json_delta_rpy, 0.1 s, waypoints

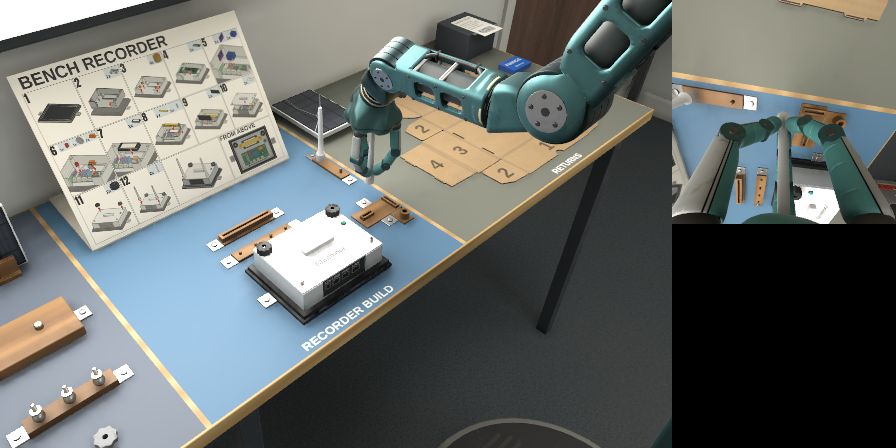R 534 -1 863, 0 0 -100, -94 34 0, 6, tips 0 -12 152, 9 5 152, -9 5 152. Base. Camera -82 643 1486, 56 -51 -65, -67 -74 1

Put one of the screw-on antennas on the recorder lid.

{"arm": {"position": {"x": -0.8, "y": -0.4, "z": 1.5}, "rotation": {"roll": 0.4, "pitch": 0.1, "yaw": -0.3}, "grip": 0.00, "thumb": {"thumb_x": 0.0, "thumb_y": 13.1, "thumb_z": -6.5}, "index": {"index_x": -16.2, "index_y": -9.5, "index_z": -10.4}, "middle": {"middle_x": 16.0, "middle_y": -9.4, "middle_z": -10.3}}, "base": {"forward": -0.5, "left": 0.0, "turn_left": 0.0}}
